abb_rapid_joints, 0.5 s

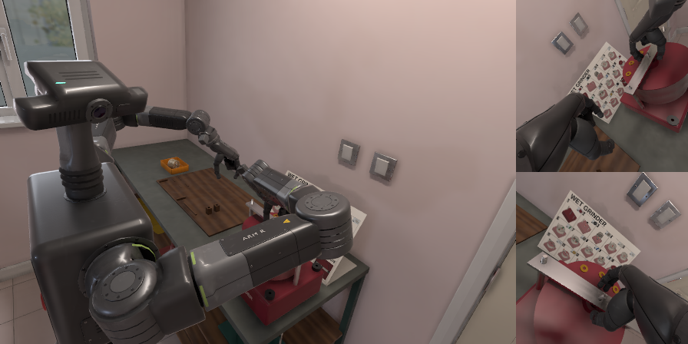R joints 104 16 -103 98 66 -75 88, 497 18 270, -2 1 -100, 100 1 -2, 45, tips 14 18 124, 23 77 126, 6 78 125, -10 42 59, -22 41 54. L joints 128 65 -121 111 95 -53 17, 465 269 332, 0 0 -100, -89 46 0, 29, tips 15 -16 124, 15 -77 125, 6 -44 74, -10 -40 66, -22 -39 60. Torso joints 381. Base. Camera -46 -549 812, 56 71 -43, 80 -59 8
T_ROB_R: MoveAbsJ [104.2,15.6,-102.6,98.0,65.8,-74.7,87.6], vmax, fine, tool0;
T_ROB_R: g_MoveTo 44.8;
T_ROB_R: Set_thumb [14.5,17.6,124.3];
T_ROB_R: Set_index [23.1,77.3,125.5];
T_ROB_R: Set_middle [6.3,77.6,125.2];
T_ROB_R: Set_ring [-10.0,42.1,58.6];
T_ROB_R: Set_little [-21.6,40.5,53.8];
T_ROB_L: MoveAbsJ [128.4,65.2,-121.1,110.8,95.5,-52.8,17.0], vmax, fine, tool0;
T_ROB_L: g_MoveTo 29.4;
T_ROB_L: Set_thumb [15.0,-16.1,124.3];
T_ROB_L: Set_index [15.1,-77.0,125.4];
T_ROB_L: Set_middle [5.9,-43.9,74.5];
T_ROB_L: Set_ring [-10.0,-40.1,65.9];
T_ROB_L: Set_little [-21.7,-39.2,59.7];
Set_torso [381.4];
Set_base [0.0,0.0,0.0];

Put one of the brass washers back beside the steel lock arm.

T_ROB_R: MoveAbsJ [107.2,15.7,-101.2,97.3,69.3,-75.8,85.5], vmax, fine, tool0;
T_ROB_R: Set_thumb [14.6,16.1,124.3];
T_ROB_R: Set_index [23.2,76.4,125.5];
T_ROB_R: Set_middle [6.3,76.6,125.2];
T_ROB_R: Set_ring [-9.9,40.4,65.7];
T_ROB_R: Set_little [-20.6,38.3,58.6];
T_ROB_L: MoveAbsJ [128.3,65.2,-121.2,110.8,95.4,-52.8,17.0], vmax, fine, tool0;
T_ROB_L: g_MoveTo 29.5;
T_ROB_L: Set_thumb [14.5,-16.9,124.3];
T_ROB_L: Set_index [14.9,-76.8,125.3];
T_ROB_L: Set_middle [5.8,-43.9,74.4];
T_ROB_L: Set_ring [-10.0,-40.2,65.8];
T_ROB_L: Set_little [-21.5,-39.2,59.7];
Set_base [0.0,-0.1,0.0];
